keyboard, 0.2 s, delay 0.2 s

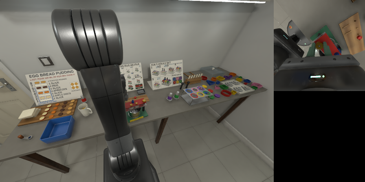R -106 533 455, 0 100 -1, 20 0 98, 27. Base. Camera 685, 0 65 76, 100 0 0

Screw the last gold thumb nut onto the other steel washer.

> e22 x26
